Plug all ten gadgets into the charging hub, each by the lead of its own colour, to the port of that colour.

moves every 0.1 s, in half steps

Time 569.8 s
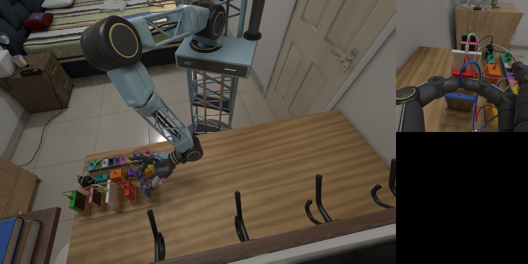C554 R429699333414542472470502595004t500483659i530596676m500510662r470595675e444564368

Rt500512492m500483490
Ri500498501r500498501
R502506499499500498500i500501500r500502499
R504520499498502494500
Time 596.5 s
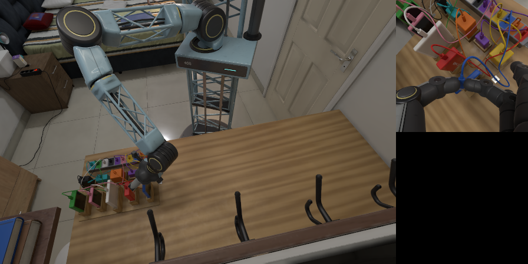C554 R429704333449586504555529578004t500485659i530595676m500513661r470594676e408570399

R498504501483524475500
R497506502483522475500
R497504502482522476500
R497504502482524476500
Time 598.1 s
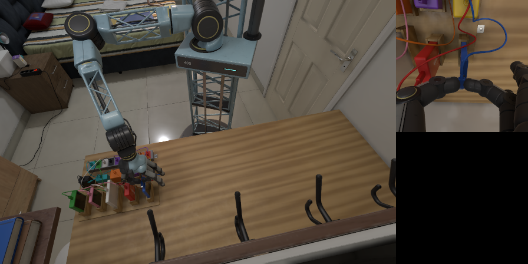C554 R429710333505597477598499519004t500485659i530595677m500513661r470595676e384592445

Rt500513491i500495502m500480487r500493503
R500502500t500510493i500495502m500485491r500495502
R503504500i500498500r500499500
R504506502i500501499r500503499
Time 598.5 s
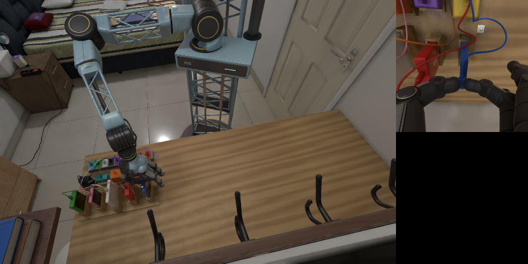C554 R429711333505597477598499519004t500485659i530590678m500513661r470589678e384593445

R503508500
R500506500i500504499r500504499
hold
hold
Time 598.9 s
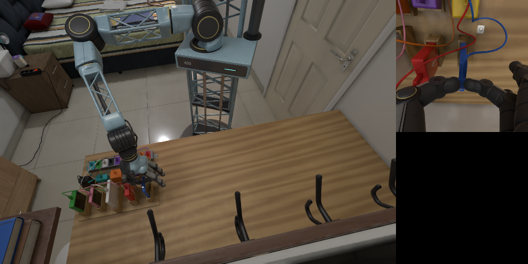C554 R429712333505597477598499519004t500485659i530594677m500513661r470594677e384593444

hold
R502502499
R503504500
hold
hold
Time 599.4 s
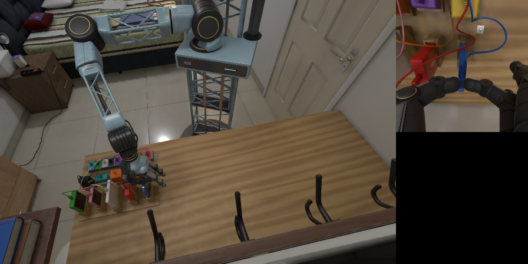C554 R430712333505597477598499519004t500485659i530594677m500513661r470594677e384594444

hold
Rr500500499
R500502500t500505497m500493496
Rt500499500m500499500r500501500
R500502500m500501500r500501500
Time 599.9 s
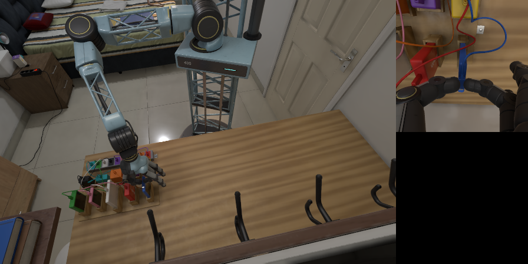C554 R429713333505597477598499519005t500484658i530594677m500513661r470595676e384594444

R500504500
R500506500t500498500m500502500
R500508500t500497500m500502500
R500510500t500494500i500504498m500506500r500504498
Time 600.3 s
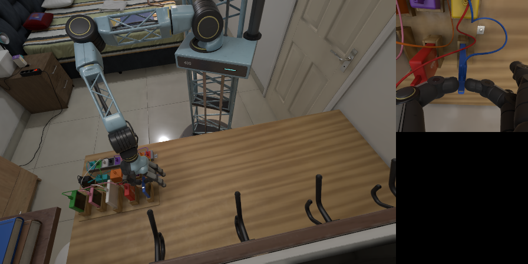C554 R429714333505597477598499519009t500482658i530594677m500515660r470595677e384594444

R500510500i500517491r500516491
R500508500i500523486m500505500r500520488
R500504500t500499500i500522486m500501500r500520487e498512504
R500502500t500501500i500514490m500499500r500515489e498510507
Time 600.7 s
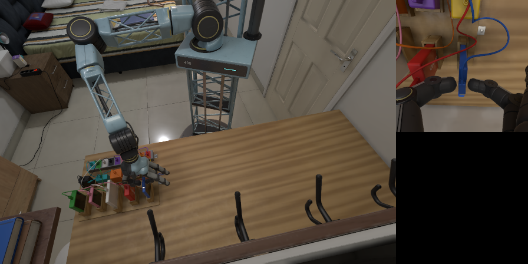C554 R429715333505597477598499519018t500478658i530618663m500520661r470615665e384596444

Ri500509493r500511492e500504503
Ri500505496r500507494
Rr500504497
hold
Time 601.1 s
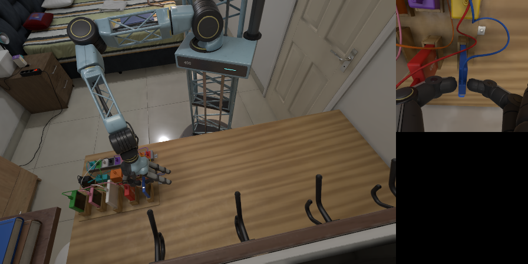C554 R429715333505597477598499519016t500479658i530623659m500518660r470622659e384597444

R502500499498496497500i500502498r500504497
R502500496498492494500r500502498
R501500494498490494500
R501500494498490494500i500503497
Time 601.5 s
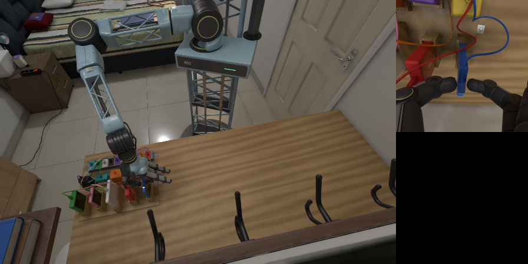C554 R430715332510597476597496525016t500479658i530622659m500518660r470623659e384598446

Rr500502498
Rr500503497
hold
R502500499
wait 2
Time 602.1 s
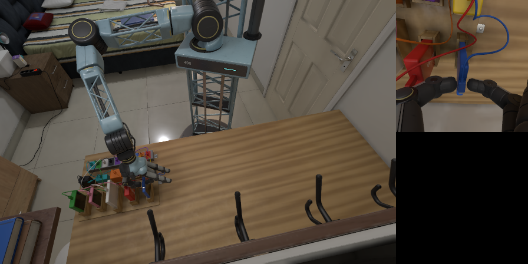C554 R430715332512596476596495526016t500479658i530622659m500518660r470622659e384598446

Rt500504500i500502498m500496500r500502498
Rt500505500m500495500
Rm500495500
Rt500501500m500499500r500503497
Rt500506496i500501499m500488493r500502499
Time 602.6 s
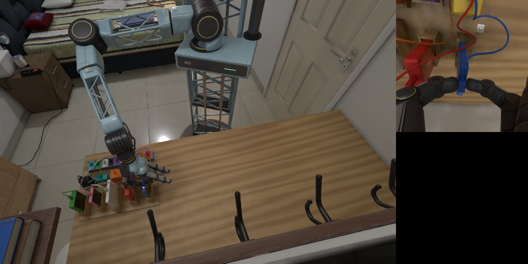C554 R430715332512596476596495526009t500483659i530621660m500515661r470621660e384598446

Rt500513490i500498502m500477484r500498501
Rt500519486i500494505m500469477r500494505
Rt500518487i500492506m500471479r500492506
Rt500519487i500492506m500469478r500492506
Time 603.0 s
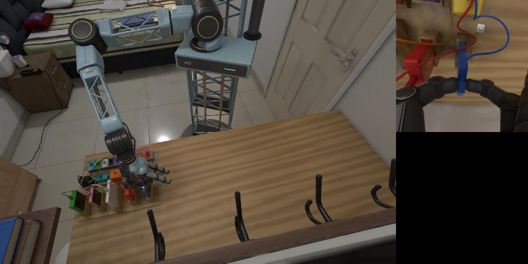C554 R430715332512596476597495526007t500484658i530616664m500514659r470617663e384598446

R501498502i500493505r500492506
R501496502i500493505r500492505
R501494502i500494504r500492505
R500490500
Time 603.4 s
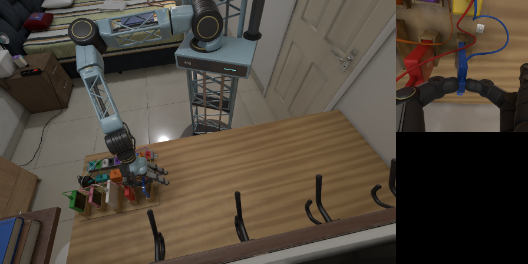C554 R430715332512596476597495525006t500484658i530608670m500513660r470607671e384598446

R500486500i500499500r500494504
R500486500i500499500r500494503
Ri500498501m500470478
Ri500495503r500498501
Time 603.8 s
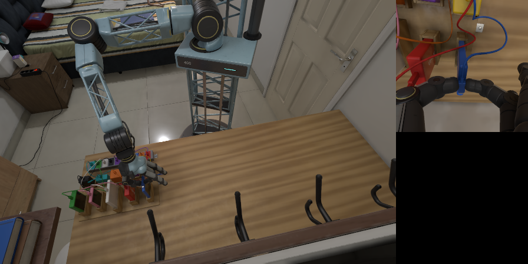C554 R430713332512596476597495526006t500484658i530605671m500513660r470600674e384597446

R501496502500498500500i500494503r500497501
hold
R500498500
R500504500i500497501r500497501
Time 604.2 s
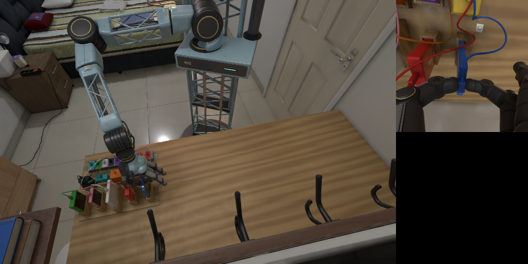C554 R430713332512596476596495526006t500484658i530599675m500513660r470597676e384597446

R500508500500498500500
R500508500i500497501
R501506502
R501504502
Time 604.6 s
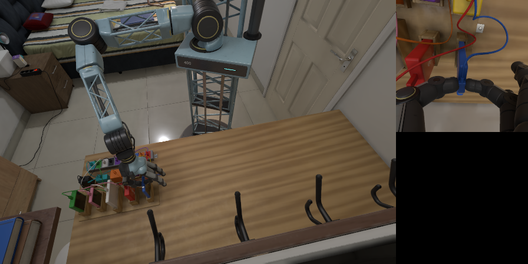C554 R430715332512596476596495526006t500484658i530596676m500513660r470595676e384598446

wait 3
Rt500517489i500498501m500473482r500499501
Rt500514491i500497501m500478486r500498501
Rt500510494m500483490
Rt500508495m500486492
R500500500t500507496i500501500m500488494
Rt500506496m500490494r500501499
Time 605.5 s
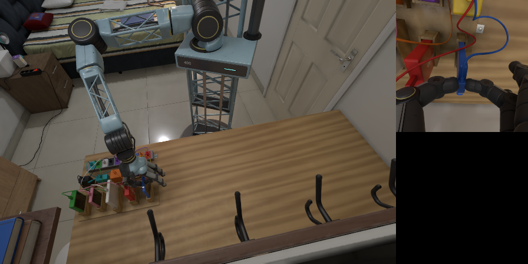C554 R430715332512596476596495526007t500483658i530593677m500513660r470593677e384598446

Rm500491495
Rt500505497
R500502500t500503498m500494497
Rt500501499m500498499
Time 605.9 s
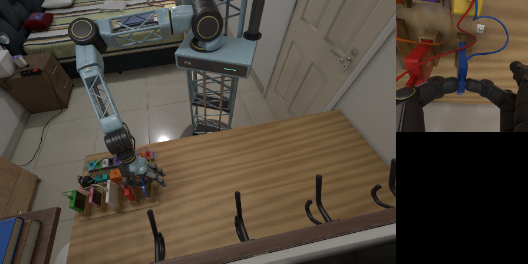C554 R430715332512596476596495527007t500483658i530594677m500514660r470594676e384598446

Rt500499500m500500501r500499501
Rm500501500
hold
hold
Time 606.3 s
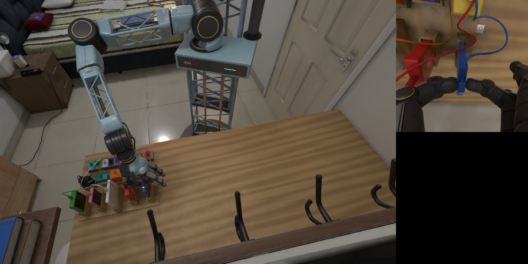C554 R430715332512596476596495527010t500482658i530594677m500515661r470593677e384598446

hold
hold
Rm500499499
R502498499
R502496499m500498499
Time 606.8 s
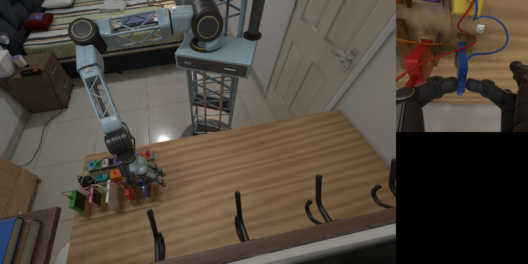C554 R430715332512596476596495527010t500482658i530594677m500515660r470593677e384598446

R500494500
R500494500
R500492500
R501490502
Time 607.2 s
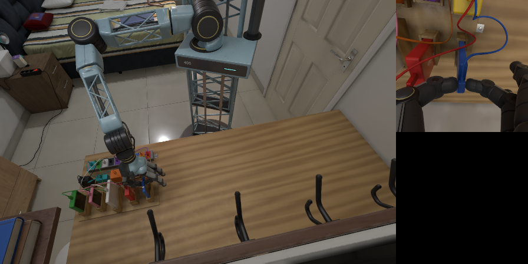C554 R430714332512596476596495527010t500482658i530594677m500515660r470593677e384597446

R501488502
hold
hold
Ri500508496r500508496
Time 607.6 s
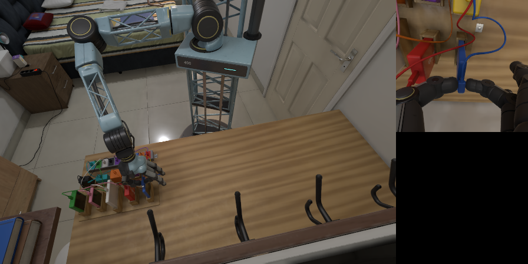C554 R430712332512596476596495527010t500482658i530594677m500515660r470593677e384596446

R500496500t500508496i500527483m500488493r500529482
R500494500t500515491i500520488m500477485r500522488
R500492500t500520487i500506496m500470478r500507496
R500494500i500492505m500471480r500492505
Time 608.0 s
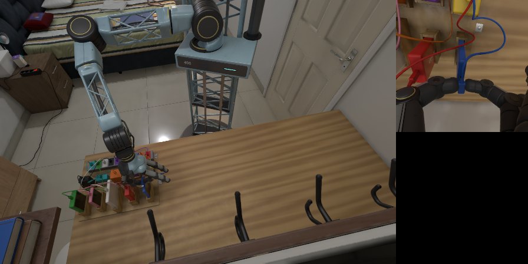C554 R430711332512596476596495527006t500484657i530614665m500513659r470615665e384595446

R500496500i500492505r500493505
Rt500518489i500492505r500492505
Ri500492504r500492505
Ri500492504r500494503
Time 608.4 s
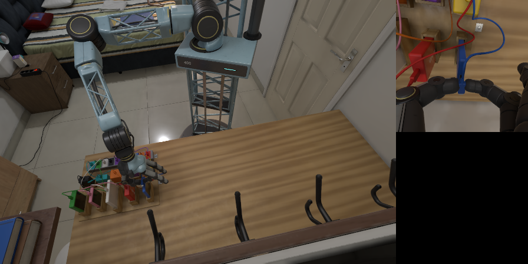C554 R430711332512596476596495527005t500484656i530603672m500513658r470604672e384595447

R500500500501500502500i500493504r500496502
R500498500506492511500i500495503r500497501
R502494499513484520500i500496502r500496502
R503494498517480525500
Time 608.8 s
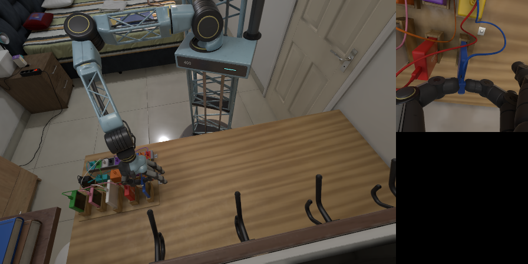C554 R430710332506598481595501532005t500484656i530596675m500513658r470599674e385591441

R503494498517480525500r500496502e522464430
R500494497517480525500
R502494499518480527500
R502494499518480527500
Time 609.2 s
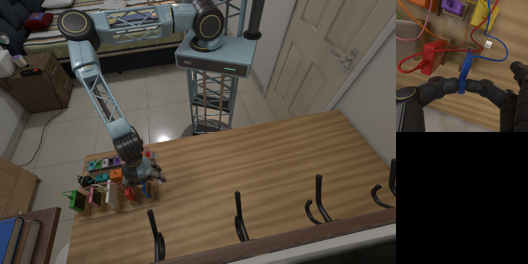C554 R429710332489599493587513547005t500484656i530595676m500513658r470596676e391583426

R503494498516480528500
R500496500515480526500
R503496500517480525500
R503494500518480527500
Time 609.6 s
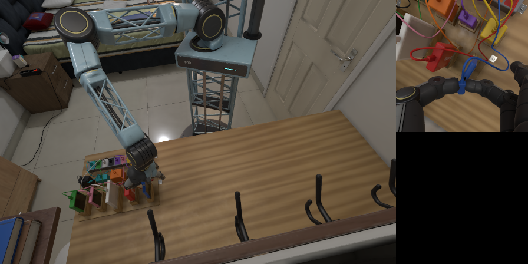C554 R429708333470596501575523562005t500484656i530595676m500513658r470595676e398576412

R504496499518480527500e539488437
R503496498517480525500
R502496499517480525500
R502496499516480528500
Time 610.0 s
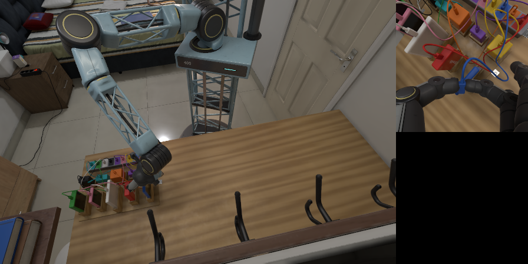C554 R429707332452588506559527576005t500484656i530595676m500513658r470595676e407573399

R503498500516480528500
R503498500517480525500
R502498499517480525500
R502498499515480526500
